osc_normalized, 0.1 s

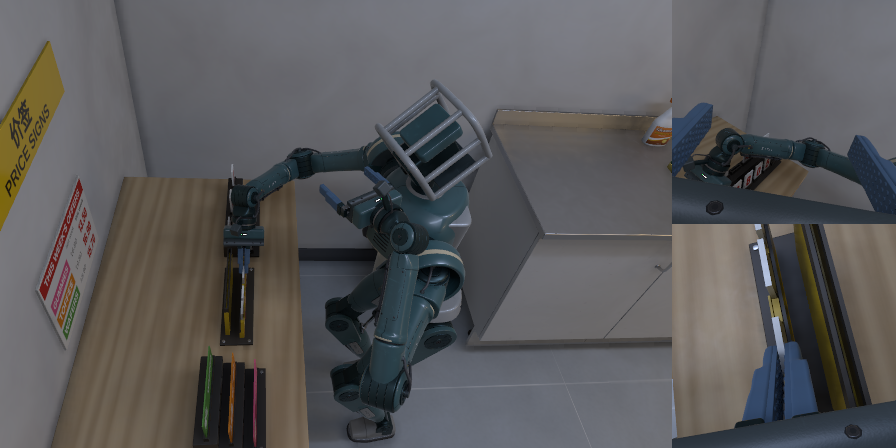R 493 16 109, 1 56 -83, 100 -1 0, 4. L 261 119 545, 49 -87 -8, -87 -49 1, 110. Base. Camera 456 973 1314, -15 -68 -72, -99 10 11

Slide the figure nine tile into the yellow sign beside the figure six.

[0.000, 0.000, 0.000, 0.000, 0.000, 0.000, 0.60, 0.000, 0.000, 0.000, 0.000, 0.000, 0.000, -1.00, 0.000, 0.000, 0.000]
